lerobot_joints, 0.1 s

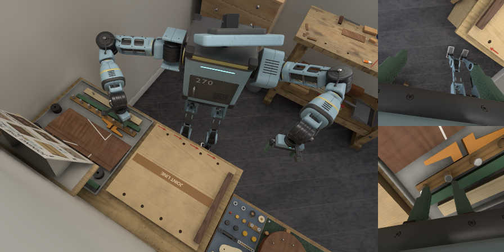R joints 111 88 -121 120 77 -73 -108, 324 -461 107, 8 -5 -100, -62 -79 -1, 36. L joints -29 128 39 104 119 -80 35, 414 351 321, 0 0 -100, 0 -100 0, 110. Torso joints 520. Base. Camera 891 -70 1267, -48 -1 -88, -18 98 9
{"right_j1.pos": 111.0, "right_j2.pos": 88.1, "right_j3.pos": -120.7, "right_j4.pos": 119.6, "right_j5.pos": 76.9, "right_j6.pos": -73.1, "right_j7.pos": -108.1, "right_grip.pos": 33, "left_j1.pos": -28.9, "left_j2.pos": 127.9, "left_j3.pos": 38.9, "left_j4.pos": 103.6, "left_j5.pos": 118.7, "left_j6.pos": -80.4, "left_j7.pos": 34.6, "left_grip.pos": 100, "t1.pos": 519.9, "forward.pos": 0.0, "left.pos": 0.0, "turn_left.pos": 0.0}

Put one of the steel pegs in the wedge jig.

{"right_j1.pos": 110.3, "right_j2.pos": 89.5, "right_j3.pos": -120.9, "right_j4.pos": 119.4, "right_j5.pos": 75.0, "right_j6.pos": -72.2, "right_j7.pos": -112.7, "right_grip.pos": 33, "left_j1.pos": -28.9, "left_j2.pos": 127.9, "left_j3.pos": 38.9, "left_j4.pos": 103.5, "left_j5.pos": 118.7, "left_j6.pos": -80.4, "left_j7.pos": 34.6, "left_grip.pos": 100, "t1.pos": 519.8, "forward.pos": -0.1, "left.pos": 0.1, "turn_left.pos": 0.0}
